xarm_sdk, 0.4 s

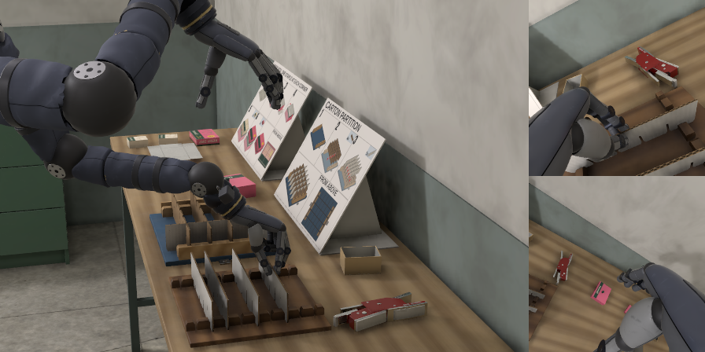R 558 -69 463, 0 0 -100, 100 0 0, 96, tips 15 -12 123, 21 106 124, 4 106 125, -13 107 122, -28 104 102. L 629 162 63, 12 -24 -96, -98 -19 -8, 0, tips 15 -38 125, 24 -52 126, 6 -53 126, -10 -41 66, -21 -39 60. Base. Camera 509 -1454 789, 6 95 -31, 100 -7 -1
right.set_servo_cartesian([557.8, -69.2, 463.1, -180.0, 0.0, 90.0])
right.set_gripper_position(850)
right.move_thumb(14.9, -12.0, 123.1)
right.move_index(21.1, 105.6, 124.2)
right.move_middle(3.9, 106.3, 125.3)
right.move_ring(-12.6, 106.7, 121.6)
right.move_little(-28.2, 104.4, 102.2)
left.set_servo_cartesian([629.3, 162.1, 63.5, -175.5, -15.1, -80.1])
left.set_gripper_position(0)
left.move_thumb(15.2, -38.5, 125.2)
left.move_index(23.8, -52.5, 126.3)
left.move_middle(6.5, -53.3, 125.7)
left.move_ring(-9.8, -40.7, 66.0)
left.move_little(-21.0, -38.9, 59.6)
base.move(0.0, 0.0, 0.0)

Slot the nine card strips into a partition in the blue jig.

right.set_servo_cartesian([558.0, -69.3, 463.1, -180.0, 0.0, 90.0])
left.set_servo_cartesian([629.5, 162.0, 87.1, -175.5, -15.1, -80.1])
left.set_gripper_position(4)
left.move_thumb(17.2, -58.0, 117.4)
left.move_index(21.0, -41.3, 122.2)
left.move_middle(5.3, -45.4, 121.1)
left.move_ring(-9.8, -40.6, 60.8)
left.move_little(-20.1, -38.9, 56.2)
base.move(0.1, 0.0, 0.0)
